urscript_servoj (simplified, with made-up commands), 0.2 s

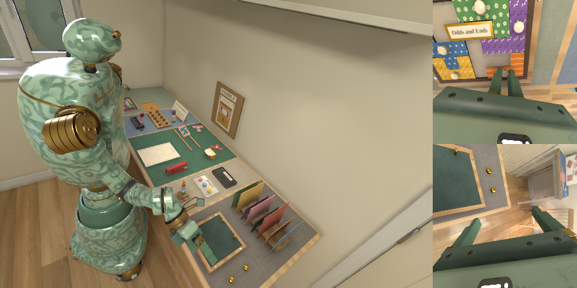R joints 25 -9 42 127 135 102 63, 436 -502 145, 56 -49 -67, 31 -63 72, 110. L joints 92 136 -126 89 111 -59 -27, -21 667 20, 0 0 -100, 12 -99 0, 13. Torso joints 326. Base. Camera 327 -767 777, 25 77 -59, 97 -19 15
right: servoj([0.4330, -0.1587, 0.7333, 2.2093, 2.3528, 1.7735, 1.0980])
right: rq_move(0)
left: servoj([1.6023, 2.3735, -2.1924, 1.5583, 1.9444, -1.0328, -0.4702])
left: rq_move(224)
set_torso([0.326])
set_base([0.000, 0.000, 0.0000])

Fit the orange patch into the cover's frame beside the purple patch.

left: servoj([1.6019, 2.3749, -2.1936, 1.5608, 1.9425, -1.0312, -0.4693])
left: rq_move(189)
set_base([0.000, 0.000, 0.0001])
